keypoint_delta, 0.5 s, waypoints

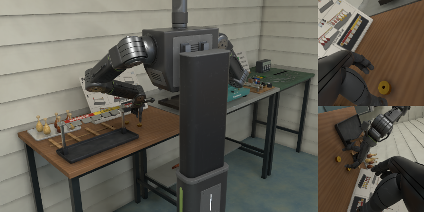R 36 473 1733, -47 82 33, -76 -19 -61, 81, tips 13 -10 103, 18 89 104, 3 90 105, -11 90 102, -24 88 86. L -125 620 1632, 0 100 0, 21 0 -98, 58, tips 13 -4 105, 20 -75 105, 5 -75 105, -8 -34 55, -18 -33 50. Base. Camera 1534, -1 32 95, 100 2 0

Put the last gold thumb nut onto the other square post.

R500500500500500500500500500t500500500i500500500m500500500r500500500l500500500 L500534500496501514503501485t500493500i500509500m500509500r500500501l500500501 B500500500
